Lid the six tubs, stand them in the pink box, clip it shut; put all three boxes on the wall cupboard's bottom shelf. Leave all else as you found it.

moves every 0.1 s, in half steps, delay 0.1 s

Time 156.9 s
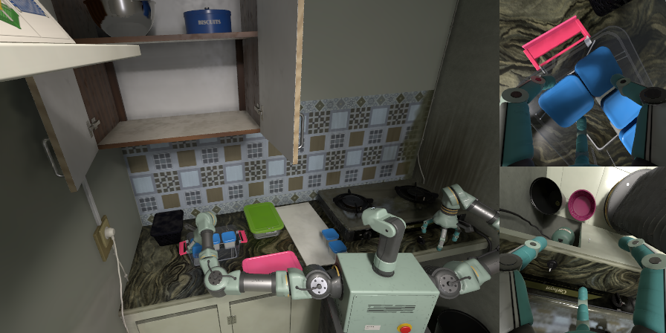C526 R710713483500600500400500504118t500433647i558534646m442534646e750679431 L427733504471590532486463592093t500556647i546472647m454472647e462703422

hold
Li503500499
hold
L502496498
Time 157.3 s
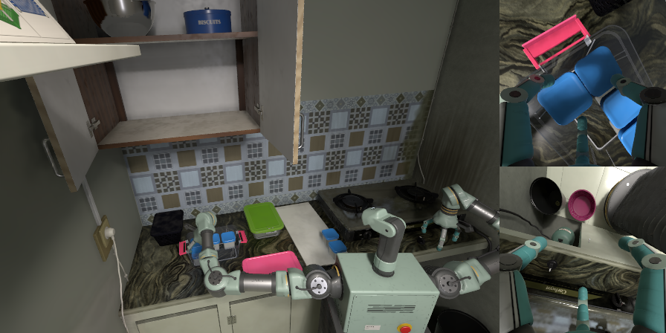C526 R710713483500600500400500504118t500433647i558534646m442534646e750679431 L427733504471590532486463592095t500556647i548472646m453472647e462703422

hold
Li501500500
Li500500501
L503494496i499500501
L504484499
L508470500t500502500i501499500m497499500
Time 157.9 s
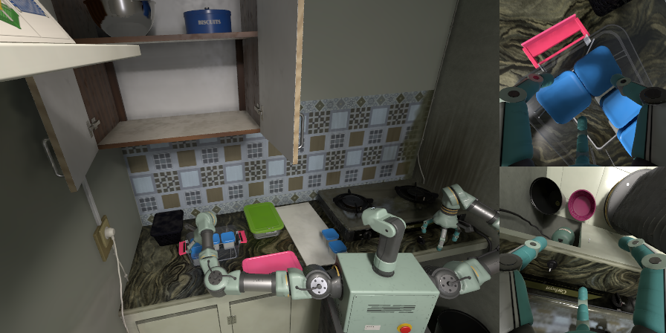C526 R710713483500600500400500504118t500433647i558534646m442534646e750679431 L427733504471590532486463592096t500556647i549472647m453472647e462703422

L514444501i501499500
L524422503
L542408504m499500500
L566408509500500498500
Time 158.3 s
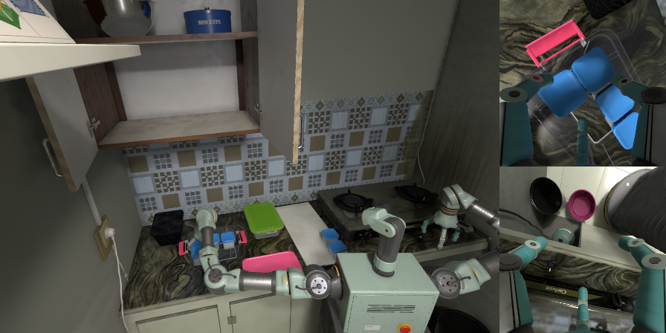C526 R710713483500600500400500504118t500433647i558534646m442534646e750679431 L428727505471590532486463592099t500557647i549471647m450471647e462701423

L595432513501500496500
L621460516
L639486517499500494500
L648496517
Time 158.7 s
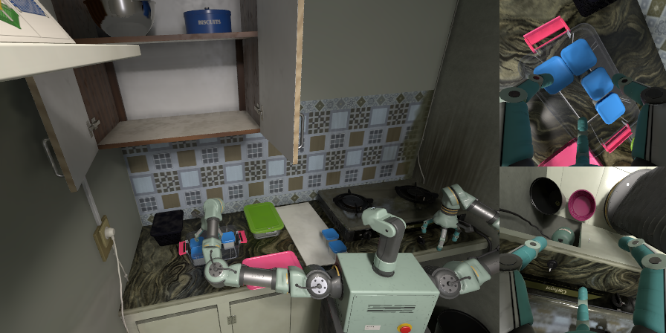C526 R710713483500600500400500504118t500433647i558534646m442534646e750679431 L443715507472591532485463592099t500557647i549471647m450471647e463695427

L651502517500500492500
L654504516
L653504518500502492500
L654504516
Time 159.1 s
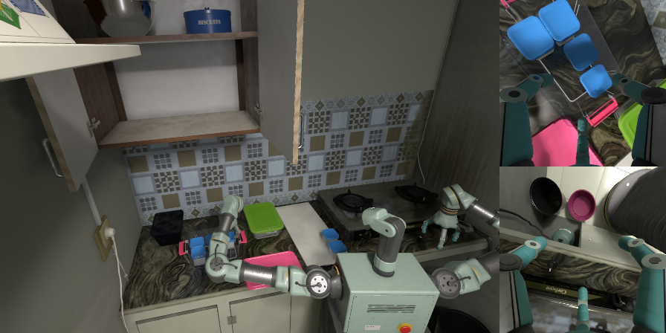C526 R710713483500600500400500504118t500433647i558534646m442534646e750679431 L463716510474591532484464592099t500557647i549471647m450471647e463692429

L651504517500502492500
L653504518502500492500
L651504517502500492500
L653506518502500492500e536444578
